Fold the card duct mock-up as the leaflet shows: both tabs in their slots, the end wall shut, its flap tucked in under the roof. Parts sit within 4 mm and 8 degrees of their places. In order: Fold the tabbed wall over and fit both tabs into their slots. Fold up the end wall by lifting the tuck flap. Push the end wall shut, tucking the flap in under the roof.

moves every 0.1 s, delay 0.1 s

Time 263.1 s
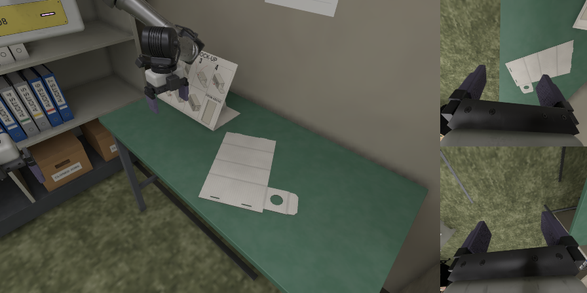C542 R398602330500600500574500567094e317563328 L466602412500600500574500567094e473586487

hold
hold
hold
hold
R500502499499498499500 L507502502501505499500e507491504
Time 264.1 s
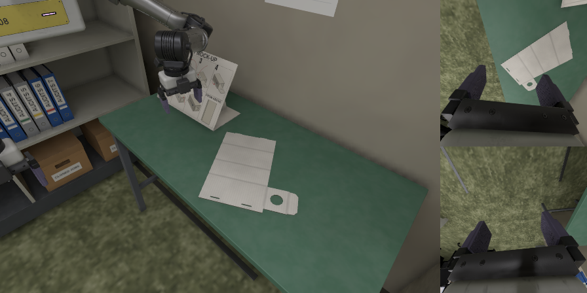C542 R397607328505599490562504578094e313564329 L478605415507599508591491541094e482572492

R497517496491485496500 L534508510507524496500e511477507
R497516496491485495500 L533508509507524496500e507485506
R497516495491485495500 L534508509506524496500e505489506
R497516495491486496500 L534509509506524495500
R498516496491485496500 L534508509507524495500
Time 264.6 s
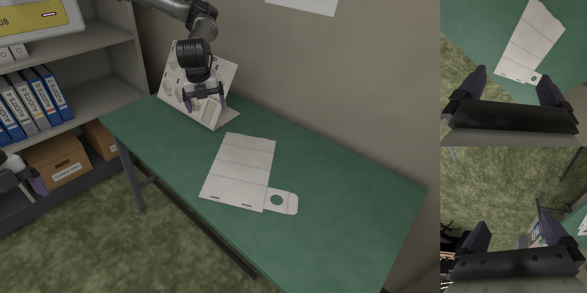C542 R396616326518596477539514591094e307567329 L496610421519597514598481496094e486563496

R498515496491485496500 L533508508507524496500
R497516496491485496500 L534508508506524496500
R498515496492485495500 L534508508506524495500
R498516496492486495500 L533508508506524495500
R498516496491486496500 L533508507507524495500
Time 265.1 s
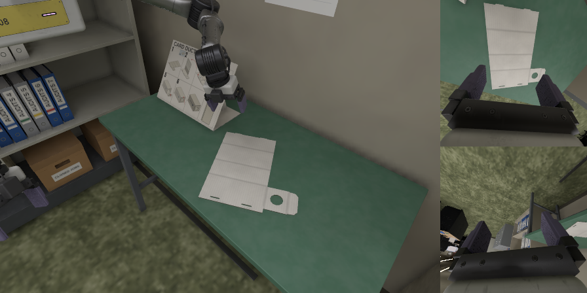C542 R395625324533589470515527595094e300569331 L514614425533593514585477452094e488560499

R498515496491485496500 L534508508507524495500
R497515496491485496500 L534508508506524496500
R497514497491485495500 L533509508506524496500
R498514500492486495500 L533508507507524495500
R499511502492486494500 L533508507507524495500
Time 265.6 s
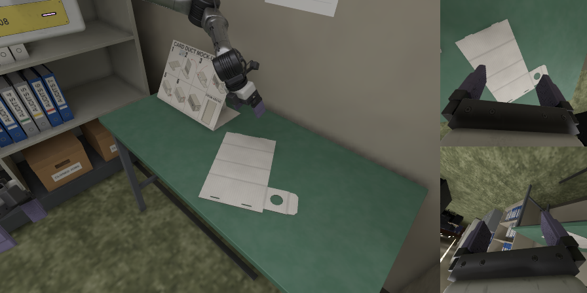C542 R394633322548581467492542590094e294570333 L532619429545589508554480418094e488558501

R500509504492485493500 L533507507506525496500
R500507506492485492500 L533508507506525496500
R500505508493486492500 L533508507506524496500
R501502511493487491500 L533508507506524495500
R502501513494487491500 L533508506506524495500
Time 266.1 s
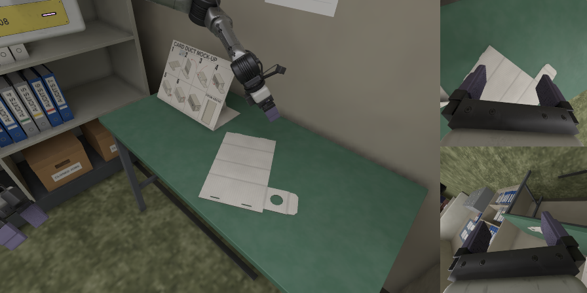C542 R394636326567568471477557579094e287573336 L550623433553585496511489401094e488557503

R501501514494487491500 L532509506506524496500
R501499512494488492500 L530508506506523496500
R500500509496491494500 L524506505505518497500
R500500506498494496500 L517505503503513498500
R500500503499497498500 L509503501501507498500
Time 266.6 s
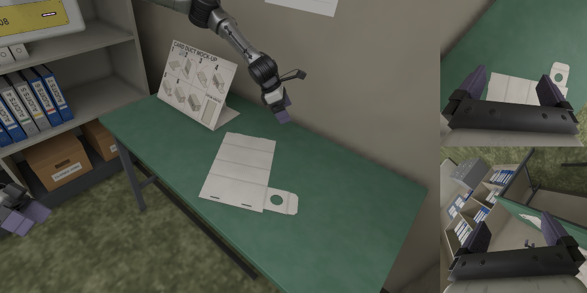C542 R394636332580557480470566569094e283575339 L564627436555582485474499403094e488558500

hold
L500500500500500500500
hold
hold
hold
